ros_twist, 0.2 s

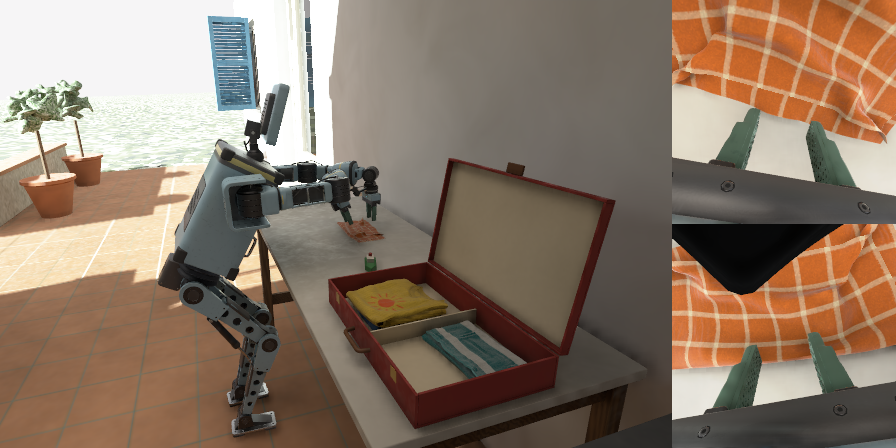R 553 83 861, 35 0 -94, 3 -100 2, 47. L 674 88 863, 1 0 -100, -2 100 0, 47. Base. Camera -104 -1738 1480, 30 90 -31, 95 -32 -3

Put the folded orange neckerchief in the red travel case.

right_twist: {linear: {x: 0.000, y: 0.007, z: 0.000}, angular: {x: 0.02, y: 0.01, z: -0.04}}
right_gripper: {position: 0.047}
left_twist: {linear: {x: 0.003, y: -0.001, z: -0.005}, angular: {x: 0.01, y: 0.02, z: -0.01}}
left_gripper: {position: 0.047}
cmd_vel: {linear: {x: 0.000, y: 0.000}, angular: {z: 0.00}}
